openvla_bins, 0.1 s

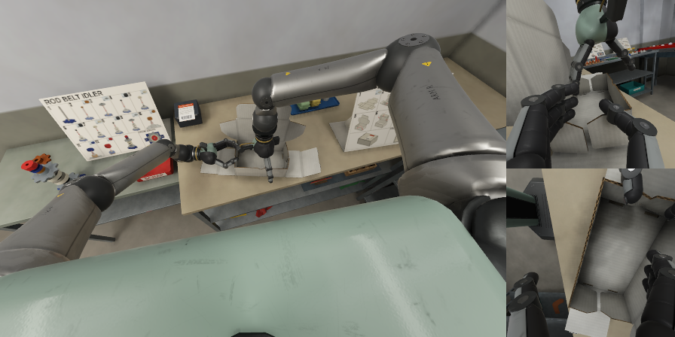R 39 -25 694, 2 52 85, -31 -81 50, 126, tips 0 -88 138, 23 86 140, 0 86 140, -23 86 139. L -73 -61 717, 100 2 -1, -2 97 -23, 31, tips 0 22 143, 23 -26 146, 0 -27 146, -23 -31 146. Base. Head -11 62. Camera 696, 0 -47 -88

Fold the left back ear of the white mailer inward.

128 128 128 128 128 128 255 128 128 128 128 128 128 128 128 128 128 128 128 129 124 123 132 129 128 77 128 128 128 128 128 128 128 128 128 128 128 128 128 128 128 128 128
